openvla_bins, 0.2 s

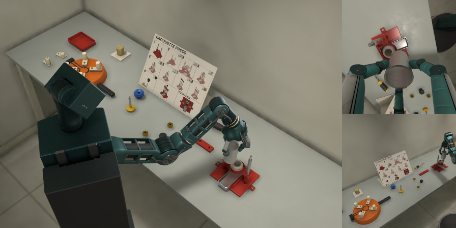R 248 139 1649, 0 68 73, -99 -8 8, 49, tips 0 -33 152, 28 16 152, -29 17 152. Base. Camera 1537, -1 -68 -73

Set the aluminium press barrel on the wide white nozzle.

150 129 140 128 139 141 59 128 128 128 128 128 128 128 128 128 128 128 128
